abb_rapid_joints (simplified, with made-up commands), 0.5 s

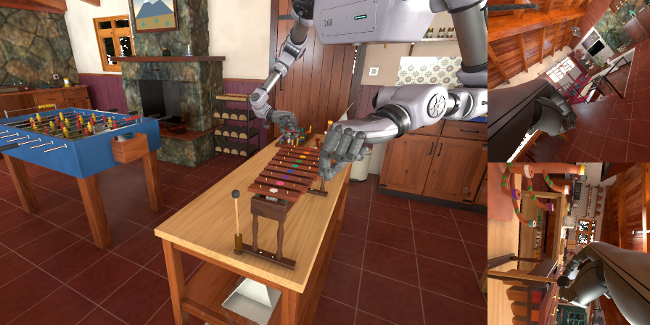R joints -52 55 103 117 -85 165, 20 -308 249, 21 84 -50, -91 35 20, 8, tips 15 31 124, 22 64 126, 5 45 63, -12 43 56, -28 40 50. L joints -43 6 139 0 -29 0, 330 279 369, 50 3 -87, -86 10 -50, 0, tips 15 -42 124, 21 -52 126, 5 -50 125, -12 -41 60, -27 -39 54. Torso joints 711. Base. Camera 652 628 574, -36 -85 -38, -92 39 -1
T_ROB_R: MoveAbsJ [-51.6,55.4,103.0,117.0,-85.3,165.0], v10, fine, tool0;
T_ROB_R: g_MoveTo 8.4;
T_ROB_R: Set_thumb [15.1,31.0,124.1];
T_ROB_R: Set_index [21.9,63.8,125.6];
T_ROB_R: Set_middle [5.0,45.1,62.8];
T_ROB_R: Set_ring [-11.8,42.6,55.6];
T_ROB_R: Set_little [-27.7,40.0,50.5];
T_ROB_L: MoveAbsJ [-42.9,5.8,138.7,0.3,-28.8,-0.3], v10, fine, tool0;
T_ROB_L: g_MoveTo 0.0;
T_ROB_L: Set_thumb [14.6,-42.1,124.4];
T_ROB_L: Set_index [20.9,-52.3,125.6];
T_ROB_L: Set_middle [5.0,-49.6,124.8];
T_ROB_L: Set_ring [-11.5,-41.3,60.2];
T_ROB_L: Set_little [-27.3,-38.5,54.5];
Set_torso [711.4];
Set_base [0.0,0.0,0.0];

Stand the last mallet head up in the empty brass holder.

T_ROB_R: MoveAbsJ [-49.1,52.0,100.4,114.1,-88.1,165.3], v30, fine, tool0;
T_ROB_R: g_MoveTo 0.0;
T_ROB_R: Set_thumb [17.7,40.7,121.8];
T_ROB_R: Set_index [21.0,53.4,122.6];
T_ROB_R: Set_middle [5.0,44.8,63.0];
T_ROB_R: Set_ring [-11.6,42.6,55.5];
T_ROB_R: Set_little [-27.4,39.6,50.7];
T_ROB_L: MoveAbsJ [-42.8,5.8,138.7,0.3,-28.9,-0.3], v10, fine, tool0;
T_ROB_L: Set_thumb [15.7,-47.0,123.2];
T_ROB_L: Set_index [20.9,-49.5,124.7];
T_ROB_L: Set_middle [5.0,-48.2,124.6];
T_ROB_L: Set_ring [-11.5,-41.3,60.1];
T_ROB_L: Set_little [-27.1,-38.1,54.7];
